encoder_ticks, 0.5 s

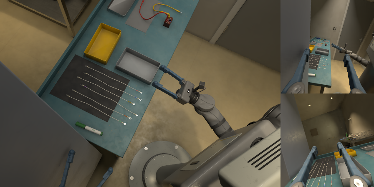R joints -26 1 -5 128 -85 30 -98, 445 -95 185, 82 49 30, 54 -84 -12, 74. L joints -21 21 60 135 -90 107 -80, 290 319 291, 53 -84 -7, -84 -54 1, 124. Camera 209 253 1075, 23 -25 -94, -56 -83 8
1757,2057,1991,3504,1085,2385,933,74,1806,2284,2726,3582,1024,3266,1140,124

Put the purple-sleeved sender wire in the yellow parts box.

1769,2013,1811,3452,1084,2098,898,53,1807,2284,2725,3583,1024,3266,1141,124
